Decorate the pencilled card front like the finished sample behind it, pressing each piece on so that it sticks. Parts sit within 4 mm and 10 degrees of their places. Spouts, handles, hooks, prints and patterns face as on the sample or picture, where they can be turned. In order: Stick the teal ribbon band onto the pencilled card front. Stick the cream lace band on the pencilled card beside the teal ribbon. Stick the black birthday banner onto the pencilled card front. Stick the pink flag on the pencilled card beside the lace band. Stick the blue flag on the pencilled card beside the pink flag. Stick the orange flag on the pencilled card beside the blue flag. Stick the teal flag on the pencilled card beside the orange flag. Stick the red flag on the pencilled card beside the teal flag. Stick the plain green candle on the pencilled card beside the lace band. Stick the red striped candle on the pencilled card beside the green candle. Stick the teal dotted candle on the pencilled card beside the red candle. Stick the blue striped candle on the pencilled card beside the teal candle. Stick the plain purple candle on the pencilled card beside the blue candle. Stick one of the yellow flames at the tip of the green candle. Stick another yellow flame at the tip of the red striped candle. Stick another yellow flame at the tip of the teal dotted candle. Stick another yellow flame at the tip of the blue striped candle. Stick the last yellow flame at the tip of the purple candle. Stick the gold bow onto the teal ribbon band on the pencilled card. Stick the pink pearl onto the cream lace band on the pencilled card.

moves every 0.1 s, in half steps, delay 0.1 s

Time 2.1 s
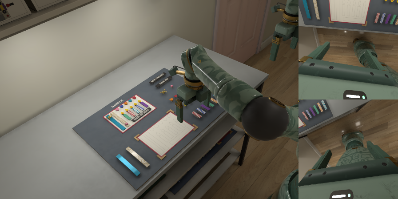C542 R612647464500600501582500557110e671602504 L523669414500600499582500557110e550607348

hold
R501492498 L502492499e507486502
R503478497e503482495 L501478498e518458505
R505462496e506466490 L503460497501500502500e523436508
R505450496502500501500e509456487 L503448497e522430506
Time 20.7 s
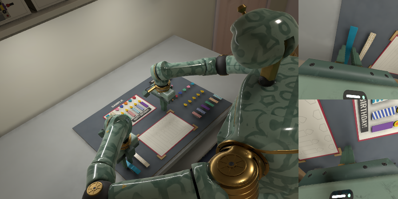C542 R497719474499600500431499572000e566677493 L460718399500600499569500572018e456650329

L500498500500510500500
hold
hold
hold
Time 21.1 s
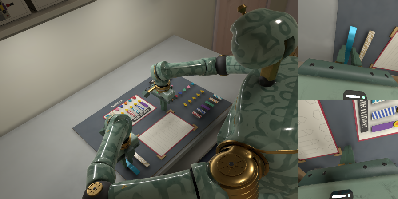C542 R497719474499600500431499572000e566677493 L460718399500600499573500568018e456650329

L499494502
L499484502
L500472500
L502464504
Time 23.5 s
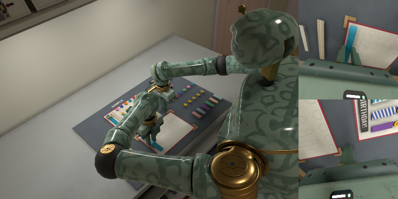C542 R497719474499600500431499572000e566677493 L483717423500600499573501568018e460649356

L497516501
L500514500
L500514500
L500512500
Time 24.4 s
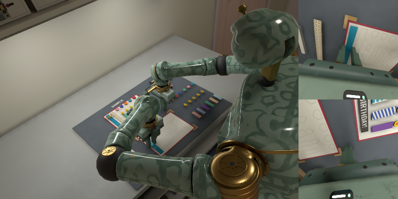C542 R497719474499600500431499572000e566677493 L483720423499600500573501568018e461652356

hold
hold
hold
hold
L500490500e499500497
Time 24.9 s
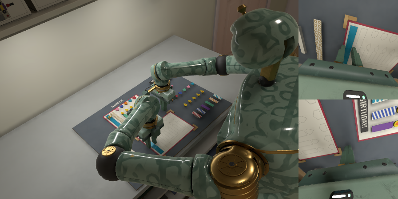C542 R497719474499600500431499572000e566677493 L483720423499600500573501568021e461651356

L496480502500500500479
L482480517
L467488533
L462500540
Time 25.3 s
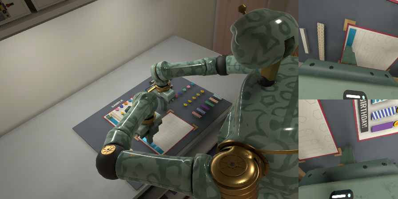C542 R497719474499600500431499572000e566677493 L479717426499600500573501568000e461650357

L467508536501500498500
L480512520
L491514506
L499516502
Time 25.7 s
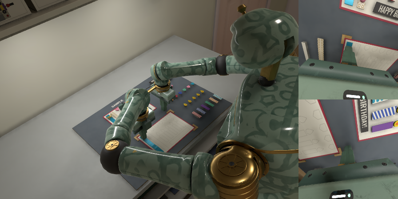C542 R497719474499600500431499572000e566677493 L475719431500600500573500568000e463652361

L500514500
L500510500
hold
hold
L500500500
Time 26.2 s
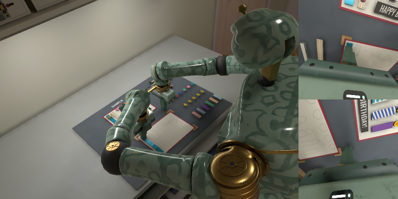C542 R497719474499600500431499572000e566677493 L475720431500600500573500568000e463653361

L501492498
L512484489
L521482478
L524494473
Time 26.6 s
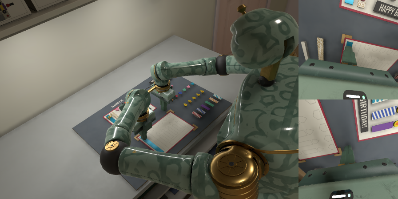C542 R497719474499600500431499572000e566677493 L476718430500600500573500568000e462651360

L522506476
L513514487
L503514495
L500514500
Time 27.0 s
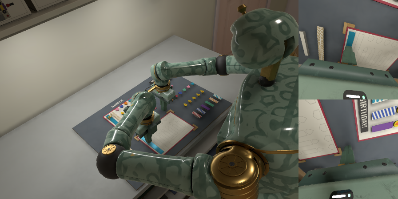C542 R497719474499600500431499572000e566677493 L480718426500600500573500568000e461651357

L500514500
hold
hold
L500500500
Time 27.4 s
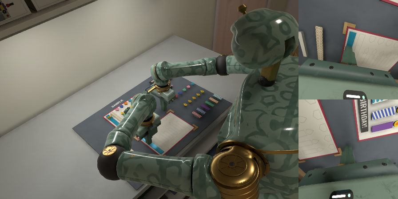C542 R497719474499600500431499572000e566677493 L480720425500600500573500568000e461652356

L503492499
L510484492
L516484482
L518494479
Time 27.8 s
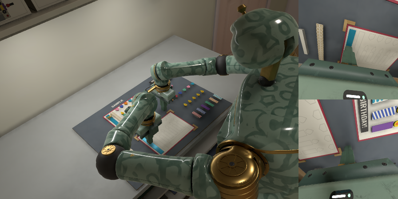C542 R497719474499600500431499572000e566677493 L482717423500600500573500568000e460650355

L516506482
L511512490
L503514495
L500514500
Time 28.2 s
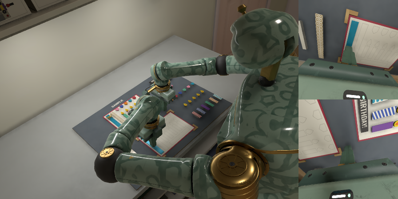C542 R497719474499600500431499572000e566677493 L485719421500600500573500568000e460651354

L500514500
hold
L500510500
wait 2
L500500500
L501492498
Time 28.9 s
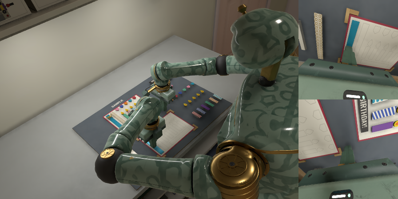C542 R497719474499600500431499572000e566677493 L485720421500600500573500568000e460651354

L512484489
L521484478
L523494475
L521506478
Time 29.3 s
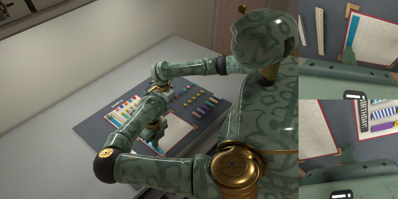C542 R497719474499600500431499572000e566677493 L487717418500600500573500568000e459649352

L514512485
L503514495
L500514500
L499514502
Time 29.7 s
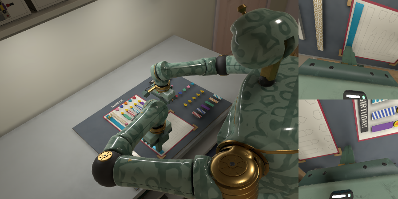C542 R497719474499600500431499572000e566677493 L490719415500600500573500568000e459650351

L500510500
hold
hold
L500498500e502506501
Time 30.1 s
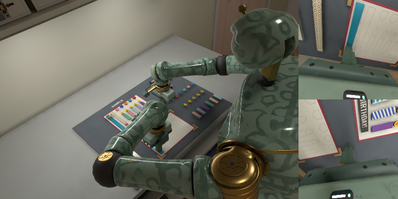C542 R497719474499600500431499572000e566677493 L490720415500600500573500568000e459651351

L500486500
L496472500
L488466497500500500528
L466476490
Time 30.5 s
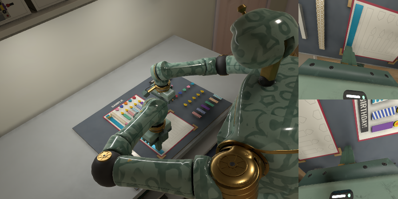C542 R497719474499600500431499572000e566677493 L490716415500600500573500568000e459650350

L444490483
L430500479
L430504479
L441506481
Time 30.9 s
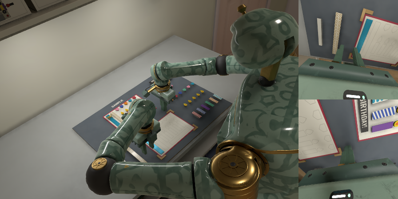C542 R497719474499600500431499572000e566677493 L476714411500600500573500568028e457648341

L453508484
L469512489
L482514495
L491510499
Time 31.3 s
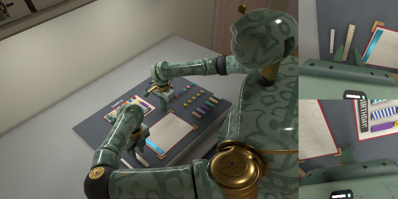C542 R497719474499600500431499572000e566677493 L469716408500600500573500568028e456649338

hold
hold
L500502500
hold
hold
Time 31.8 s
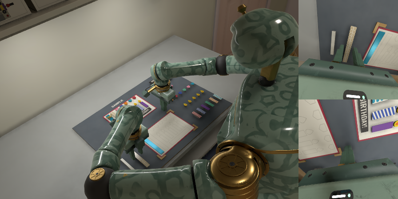C542 R497719474499600500431499572000e566677493 L468717408500600500573500568028e456649337

hold
L499506502
L499512502
L500510500
L500506500
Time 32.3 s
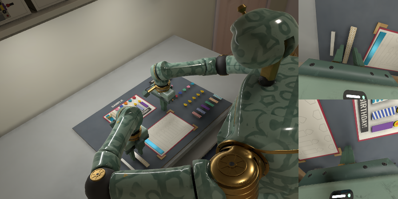C542 R497719474499600500431499572000e566677493 L468718408500600500573500568028e456650338

hold
hold
L499500502500500500472
hold
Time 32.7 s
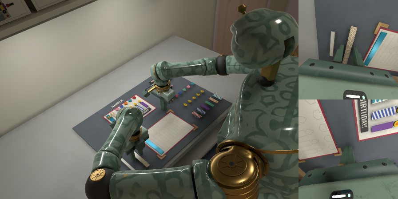C542 R497719474499600500431499572000e566677493 L468719408500600500573500568028e457651338

hold
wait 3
L500500500500492500500
L500500500500486500500
L500498500498482499500
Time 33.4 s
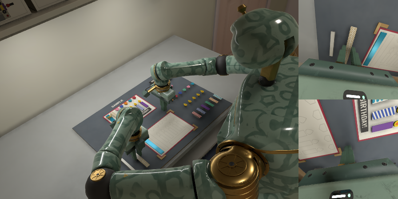C542 R497719474499600500431499572000e566677493 L468719408500600500572500569016e457651338

L500498500498482499500
L500498500500492500500
L500496500500504500500
L500496500500512500500
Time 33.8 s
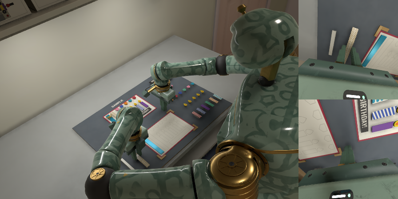C542 R497719474499600500431499572000e566677493 L468719408500600500567500574015e456650338

L500496500500512500500
L500498500498508499500
hold
hold
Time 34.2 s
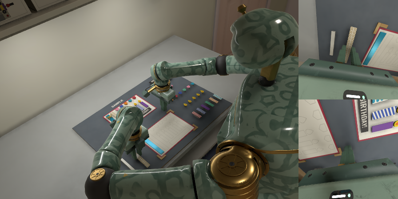C542 R497719474499600500431499572000e566677493 L468718408500600499573500568016e456650338

hold
L500494500
L500486500
L499474502
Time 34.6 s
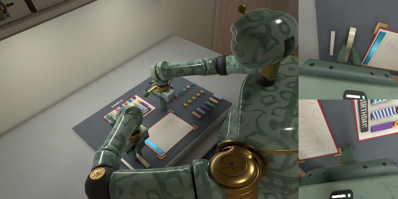C542 R497719474499600500431499572000e566677493 L469717408500600499573500569016e456649338

L501468503
L512466515
L528470530
L544486547
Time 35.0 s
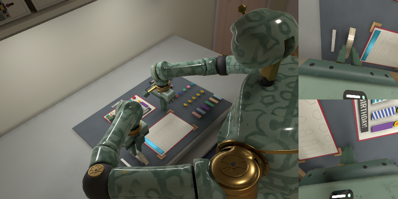C542 R497719474499600500431499572000e566677493 L470710410500600500573500569016e456644341

L553500558
L553506558
L549506553e519512560
L540508542502500501500
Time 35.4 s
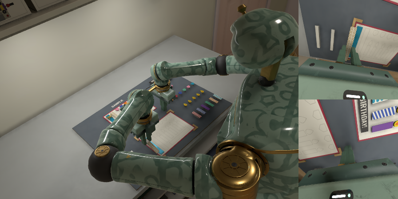C542 R497719474499600500431499572000e566677493 L480710420500600499573501569016e458644352

L529508533
L519510522
L511512512
L504510505
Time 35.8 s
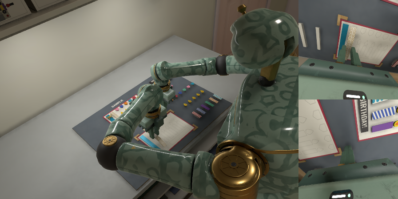C542 R497719474499600500431499572000e566677493 L487712427499600499573501569016e462646361

L501506503
hold
hold
hold
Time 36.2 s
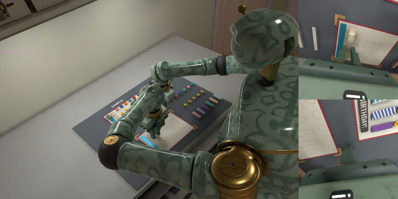C542 R497719474499600500431499572000e566677493 L487713428499600500573501569016e462647361

L500512500
L500522500
L500526500
L500524500
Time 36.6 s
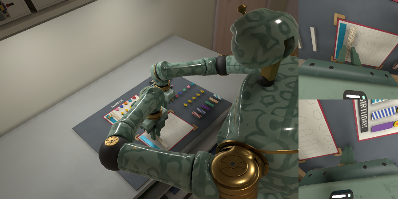C542 R497719474499600500431499572000e566677493 L487716428499600500573501569016e463650361

L500520500
L499516502
L500514500
L500514500
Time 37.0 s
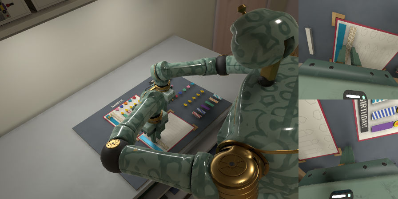C542 R497719474499600500431499572000e566677493 L488720428499600500573501568016e463652361

L498510499
hold
hold
L498506499
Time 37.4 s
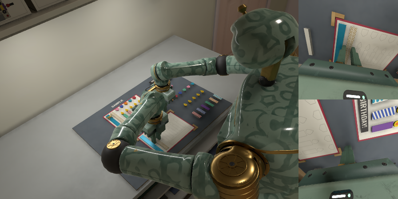C542 R497719474499600500431499572000e566677493 L488720428499600500573501568016e463652361

L500502500500500500510
L500500500500500500503
hold
hold
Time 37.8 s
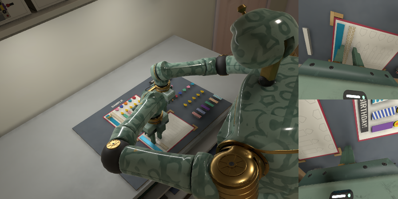C542 R497719474499600500431499572000e566677493 L488720428499600500573500568019e463652361

hold
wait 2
L499490502
L495480504500500500481
L482480517
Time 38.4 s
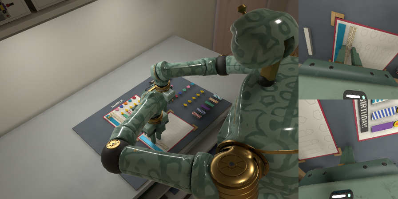C542 R497719474499600500431499572000e566677493 L488720428499600500573501568019e463652361

L468490532
L463500538
L468508534
L480512520
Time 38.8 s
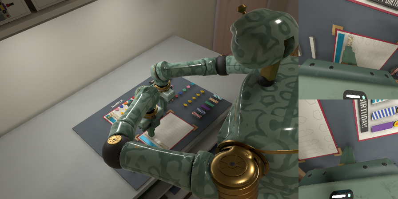C542 R497719474499600500431499572000e566677493 L482717434500600500573501568000e464650365

L493514507
L500514500
L500514500
hold
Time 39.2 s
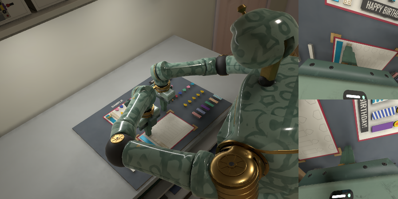C542 R497719474499600500431499572000e566677493 L480720436499600500573501568000e466652366

hold
L498502499
L501492498
L510484488
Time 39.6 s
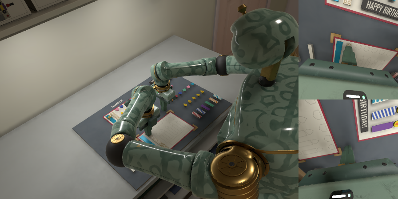C542 R497719474499600500431499572000e566677493 L480719436499600500573501568000e465652366

L522484476
L524494473
L521506478
L513512487
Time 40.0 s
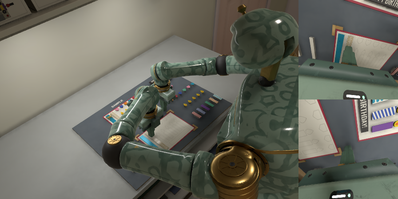C542 R497719474499600500431499572000e566677493 L483717432499600500573501568000e464650363

L505514496
L500514500
L500514500
hold
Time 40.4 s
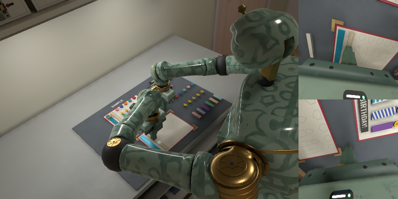C542 R497719474499600500431499572000e566677493 L485720430499600500573501568000e464651363

hold
L500502500
L501492498
L509484489
L516482482
